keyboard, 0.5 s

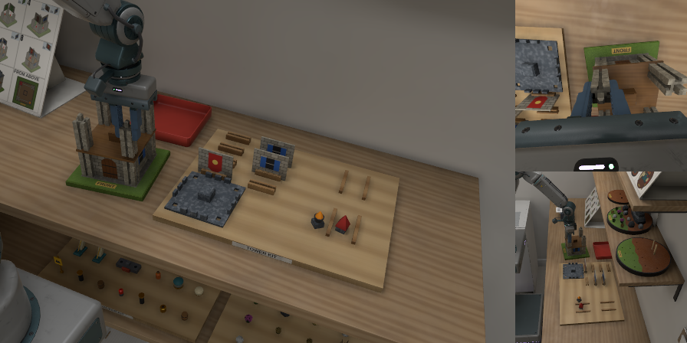R -204 541 764, 0 100 0, -98 0 20, 23. Camera 685, 6 63 78, 100 -9 0

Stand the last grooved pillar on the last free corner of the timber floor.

> f5 x23
